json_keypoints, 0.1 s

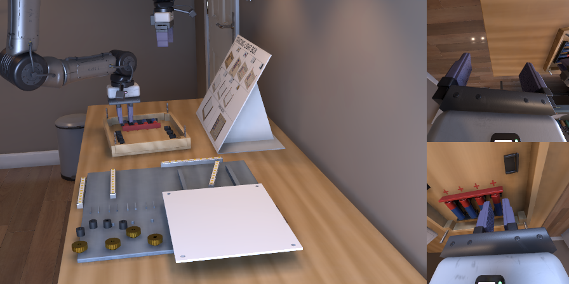R 148 59 44, 0 0 -100, -94 -35 0, 20. L 223 406 230, 0 0 -100, 0 -100 0, 94. Base. Camera 595 -1625 521, -10 95 -31, 100 9 -3
{"right": {"points": [147.8, 59.4, 164.4, 166.4, 66.3, 44.4, 129.1, 52.6, 44.4]}, "left": {"points": [222.7, 405.2, 350.1, 222.9, 348.6, 229.9, 222.3, 462.6, 230.3]}, "base": [0.0, 0.0, 0.000]}

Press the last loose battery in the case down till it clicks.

{"right": {"points": [147.9, 59.7, 170.4, 166.4, 66.3, 50.4, 129.1, 52.6, 50.4]}, "left": {"points": [222.9, 405.1, 350.0, 223.0, 348.5, 229.8, 222.5, 462.5, 230.2]}}
